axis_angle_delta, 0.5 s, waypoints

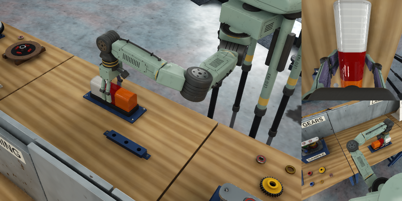R 699 -216 904, 0 0 -100, -96 -28 0, 70. Base. Camera 1209 672 1744, -47 -59 -66, -78 62 1

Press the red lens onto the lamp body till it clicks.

position: 0.1 0.0 3.7; rotation: 0.44 0.81 0.38 0.2; gripper: 8.4
base: -0.1 0.0 0.0
